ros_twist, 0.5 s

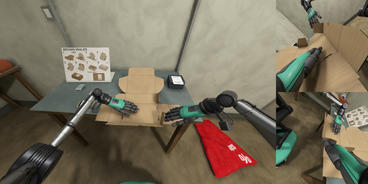R 397 -224 857, -5 -14 -99, 31 94 -15, 29, tips 56 104 74, 27 144 97, 5 152 104, -18 145 97, -40 123 85. L 518 125 768, 2 -20 -98, -2 98 -20, 30, tips 55 -104 75, 27 -143 97, 4 -154 101, -18 -144 98, -39 -121 88. Base. Camera 144 3 1299, 75 4 -66, 4 -100 -1

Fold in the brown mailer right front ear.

right_twist: {linear: {x: 0.054, y: 0.096, z: 0.018}, angular: {x: -0.43, y: 0.08, z: 0.43}}
right_gripper: {position: 0.030}
right_thumb: {thumb_x: 0.000, thumb_y: 0.000, thumb_z: 0.000}
right_index: {index_x: 0.000, index_y: 0.000, index_z: 0.000}
right_middle: {middle_x: 0.000, middle_y: 0.000, middle_z: 0.000}
right_ring: {ring_x: 0.000, ring_y: 0.000, ring_z: 0.000}
right_little: {little_x: 0.000, little_y: 0.000, little_z: 0.000}
left_twist: {linear: {x: 0.000, y: 0.000, z: 0.000}, angular: {x: 0.00, y: 0.00, z: 0.00}}
left_gripper: {position: 0.015}
left_thumb: {thumb_x: 0.000, thumb_y: 0.000, thumb_z: 0.000}
left_index: {index_x: 0.000, index_y: 0.000, index_z: 0.000}
left_middle: {middle_x: 0.000, middle_y: 0.003, middle_z: 0.002}
left_ring: {ring_x: 0.000, ring_y: 0.000, ring_z: 0.000}
left_little: {little_x: 0.000, little_y: 0.000, little_z: 0.000}
cmd_vel: {linear: {x: 0.000, y: 0.000}, angular: {z: 0.000}}
